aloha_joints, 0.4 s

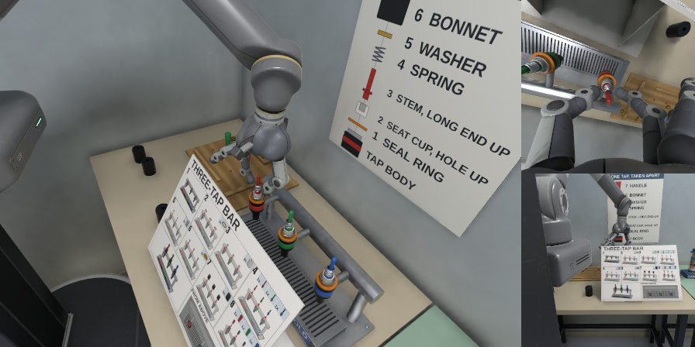R joints -18 46 -36 95 -128 -64 40, 628 -65 219, -5 5 -100, -57 82 7, 25, tips 0 -25 176, 30 121 160, 0 23 178, -30 122 159. Torso joints 886. Camera 473 -584 703, 22 73 -65, 97 -24 6
[-0.314, 0.801, -0.629, 1.650, -2.235, -1.120, 0.703, 0.16, 0.000, -0.025, 0.176, 0.030, 0.121, 0.160, 0.000, 0.023, 0.178, -0.030, 0.122, 0.159, 0.886]

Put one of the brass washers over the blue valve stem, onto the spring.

[-0.331, 0.746, -0.657, 1.639, -2.251, -1.192, 0.752, 0.16, 0.000, -0.025, 0.176, 0.030, 0.124, 0.158, 0.000, 0.023, 0.178, -0.030, 0.125, 0.157, 0.886]
